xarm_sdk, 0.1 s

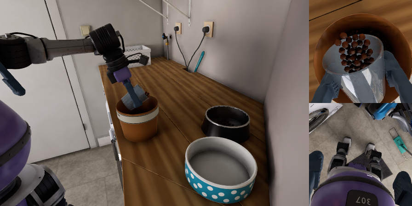R 371 64 276, 0 0 -100, 0 -100 0, 100. L 447 406 142, 22 21 -95, 71 -70 1, 56. Camera 791 -14 398, -48 75 -46, 86 51 -6
right.set_servo_cartesian([371.3, 63.6, 275.8, -180.0, 0.0, 0.0])
right.set_gripper_position(850)
left.set_servo_cartesian([446.6, 405.9, 142.3, 179.7, -17.9, 45.6])
left.set_gripper_position(479)

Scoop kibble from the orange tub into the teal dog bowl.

right.set_servo_cartesian([371.4, 63.6, 275.9, -180.0, 0.0, 0.0])
left.set_servo_cartesian([447.4, 406.7, 149.6, 179.6, -31.2, 45.6])
left.set_gripper_position(425)
